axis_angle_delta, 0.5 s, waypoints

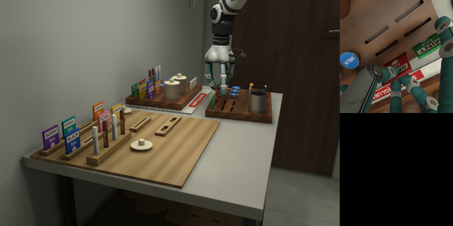R 532 -427 887, 2 3 -100, 99 12 2, 4, tips 0 -8 146, 90 -29 145, 6 9 147, -7 8 148, -89 -29 145. Base. Camera 292 701 1174, 33 -88 -33, -93 -36 1

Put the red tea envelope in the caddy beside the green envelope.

position: 0.0 0.0 -1.3; rotation: -0.92 -0.27 0.27 0.1; gripper: 0.0; thumb: 0.0 0.6 -0.4; index: 0.0 0.0 0.0; middle: -0.5 -0.6 -0.4; ring: 0.5 -0.6 -0.4; little: 0.0 0.0 0.0
